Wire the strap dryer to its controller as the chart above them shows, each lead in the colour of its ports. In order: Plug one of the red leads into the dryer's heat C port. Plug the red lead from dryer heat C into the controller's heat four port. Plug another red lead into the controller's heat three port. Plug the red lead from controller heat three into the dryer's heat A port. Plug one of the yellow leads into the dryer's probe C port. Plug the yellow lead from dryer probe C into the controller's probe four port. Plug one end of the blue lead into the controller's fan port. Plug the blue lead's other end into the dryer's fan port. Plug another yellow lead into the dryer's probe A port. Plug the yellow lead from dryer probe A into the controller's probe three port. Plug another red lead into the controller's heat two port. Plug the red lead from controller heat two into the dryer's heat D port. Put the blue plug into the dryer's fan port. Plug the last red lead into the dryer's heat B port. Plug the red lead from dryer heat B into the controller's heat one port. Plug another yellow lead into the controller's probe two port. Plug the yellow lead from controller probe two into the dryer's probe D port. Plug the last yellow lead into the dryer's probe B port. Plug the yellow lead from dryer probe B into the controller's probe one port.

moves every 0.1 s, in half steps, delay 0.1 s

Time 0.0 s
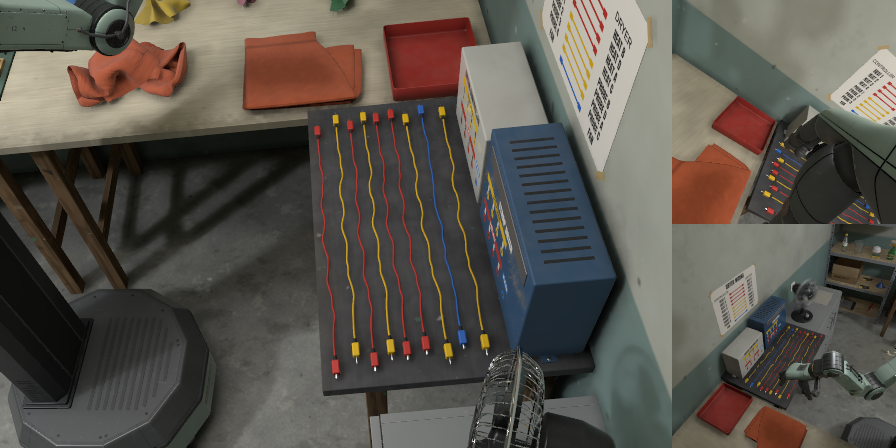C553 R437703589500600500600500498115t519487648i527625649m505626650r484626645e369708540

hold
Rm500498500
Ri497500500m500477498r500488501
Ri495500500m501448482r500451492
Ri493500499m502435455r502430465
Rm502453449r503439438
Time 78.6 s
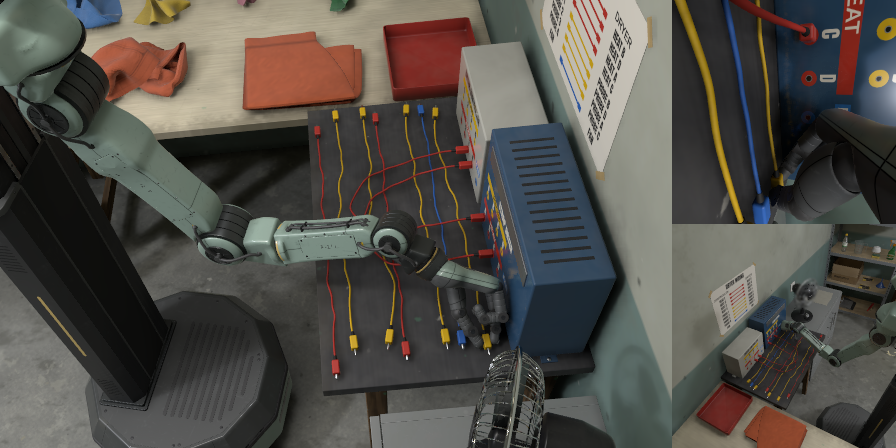C553 R548797409520564426597499524001t519542649i521572651m508552589r486549580e426775458

Rt502519493i504481492m500500496
Ri503482493m500500496r500500496
Rt502517494m500500496r500500497
Rm500500496r500500497
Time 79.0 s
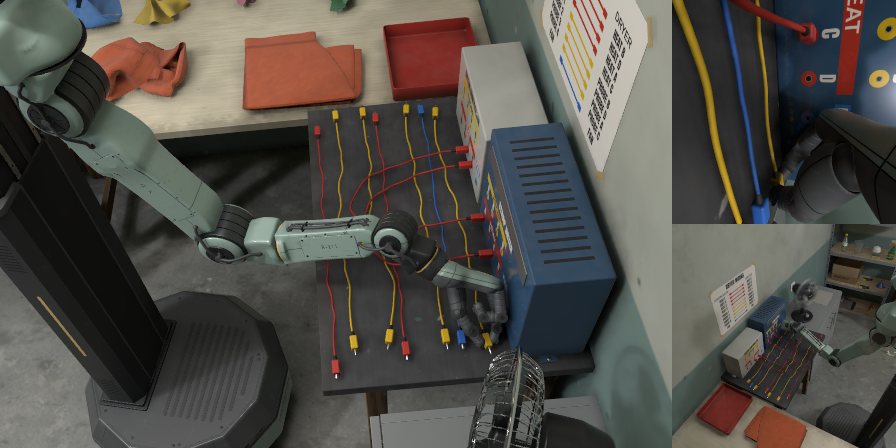C553 R549797409520564426597499524000t519544648i522571650m508552585r486549576e426775458

R497504501i503482494m500500496r500500497
R495492501m500500496r500501497
R490474501
R486446501500496500500t503514496i503485495m500501497r500501497
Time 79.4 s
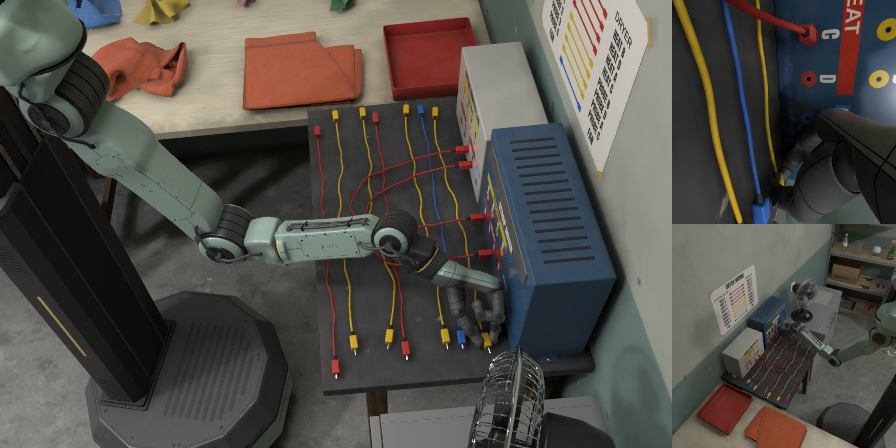C553 R548796410519565426597499524000t519543648i521571650m509552579r486549572e426775458

R480424502500490500500t502509497i502490497m500501497r500501497
R477410507500480500500t502508498i501491498r500501497
R477404512499472502500t502510497i501489497m500501498r500501498
R481414519499466502500t502513496i501487496r500501499
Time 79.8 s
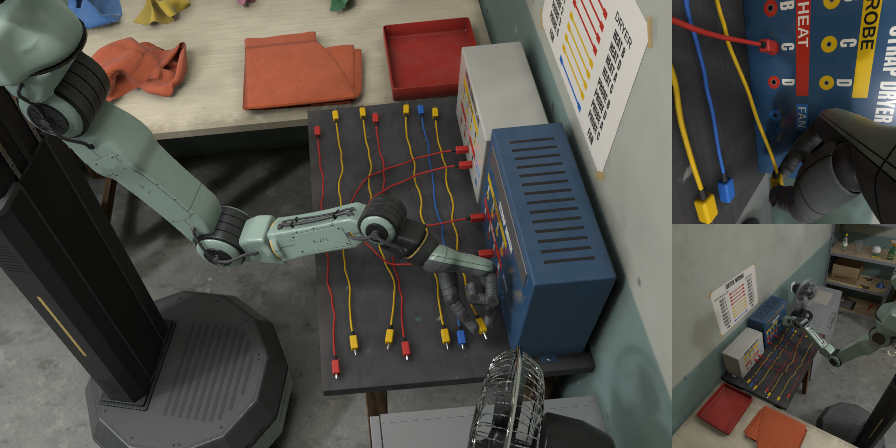C553 R544779411528564429593499536000t519543648i522571651m509553576r486551568e425776456

R489430526502464501500t502515496i502485495
R494450534502464501500t503516495i503484494
R496468537500464500500t503518494i503482493
R499484541500464500500
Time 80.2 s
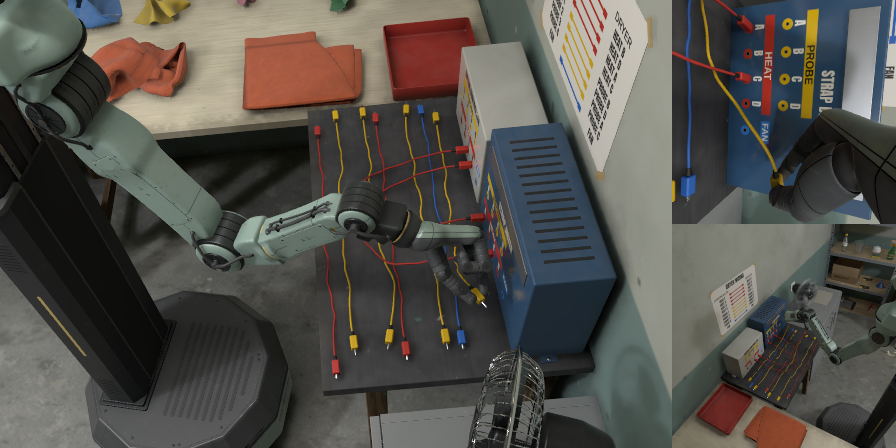C553 R542765418546564439580500560000t519543649i522570650m509554575r486551567e426775452

R501494545502462501500
R500502547502462501500i503483494
R499510548500462500500
R498516550500462500500
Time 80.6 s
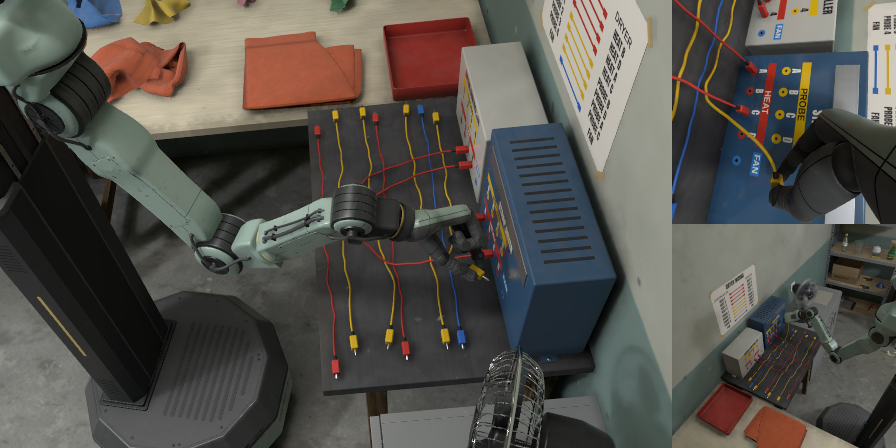C553 R542764429561564454560500580000t519543649i521570650m509554575r486551567e426775451

R497516547502462501500
R496516545502462501500
R496516542502462501500
R496516537502462501500
